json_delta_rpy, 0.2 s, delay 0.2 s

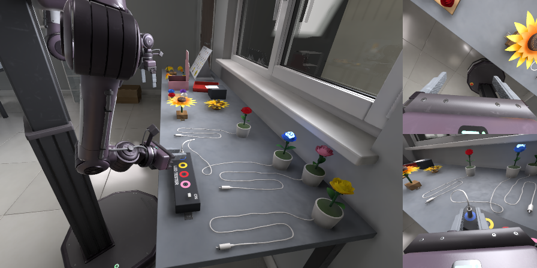R 206 -274 58, 92 5 -39, 6 -100 -1, 26. L 366 249 167, 0 0 -100, 0 -100 0, 110. Base. Camera -102 -720 456, 58 64 -50, 76 -65 5

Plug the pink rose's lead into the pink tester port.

{"right": {"position": {"x": -3.7, "y": -8.1, "z": 19.4}, "rotation": {"roll": 2.2, "pitch": 7.0, "yaw": -2.6}}, "left": {"position": {"x": -0.4, "y": 0.0, "z": 0.1}}}
